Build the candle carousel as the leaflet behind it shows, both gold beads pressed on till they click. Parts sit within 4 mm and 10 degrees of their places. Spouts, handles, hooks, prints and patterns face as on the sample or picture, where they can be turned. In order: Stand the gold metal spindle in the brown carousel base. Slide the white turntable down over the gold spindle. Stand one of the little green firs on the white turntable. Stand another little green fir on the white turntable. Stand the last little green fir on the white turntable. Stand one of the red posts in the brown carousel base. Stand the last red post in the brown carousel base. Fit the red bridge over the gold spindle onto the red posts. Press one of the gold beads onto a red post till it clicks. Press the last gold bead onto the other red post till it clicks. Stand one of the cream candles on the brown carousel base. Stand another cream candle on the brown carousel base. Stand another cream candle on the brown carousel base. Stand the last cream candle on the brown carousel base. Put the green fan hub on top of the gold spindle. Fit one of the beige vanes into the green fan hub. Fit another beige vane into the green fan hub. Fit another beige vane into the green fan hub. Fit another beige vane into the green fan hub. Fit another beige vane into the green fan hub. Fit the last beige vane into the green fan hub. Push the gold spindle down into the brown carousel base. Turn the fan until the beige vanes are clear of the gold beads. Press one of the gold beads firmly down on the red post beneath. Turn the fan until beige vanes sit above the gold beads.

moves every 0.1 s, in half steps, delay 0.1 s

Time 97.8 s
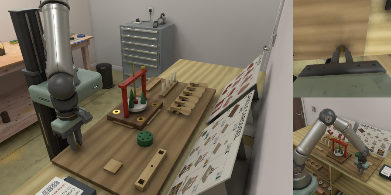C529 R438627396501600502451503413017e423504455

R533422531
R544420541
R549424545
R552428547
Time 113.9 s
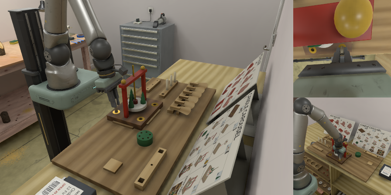C529 R467616442517598494452503413011e417488488

R502518501
R500514500
hold
hold
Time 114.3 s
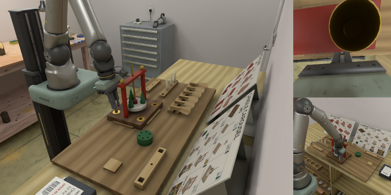C529 R467617442517598494452503413011e418489487

R500504500500500500500
R501500498
R501498498
R500498500500500500513
R500500500
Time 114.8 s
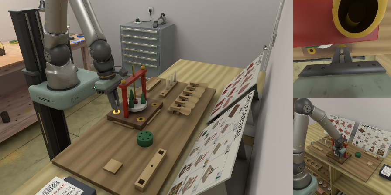C529 R467617442517598494452503413011e418489487

hold
hold
hold
hold
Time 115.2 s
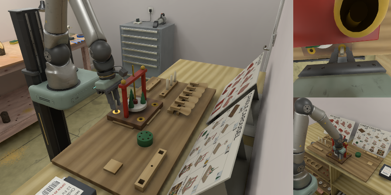C529 R467617442517598494452503413024e418489487

hold
hold
hold
hold
R500476500
